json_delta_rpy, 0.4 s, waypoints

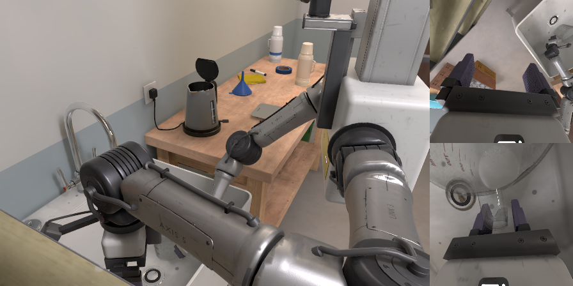R 518 -7 632, 45 -24 -86, -46 -89 0, 38. L 407 486 1180, 4 -2 -100, 34 -94 3, 94. Base. Camera 201 786 1603, 20 -83 -51, -97 -24 0

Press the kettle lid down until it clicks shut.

{"right": {"position": {"x": 0.2, "y": 0.0, "z": 0.1}, "rotation": {"roll": -0.2, "pitch": -0.1, "yaw": -0.4}, "grip": 0.60}, "left": {"position": {"x": 0.0, "y": 0.1, "z": 0.2}}}
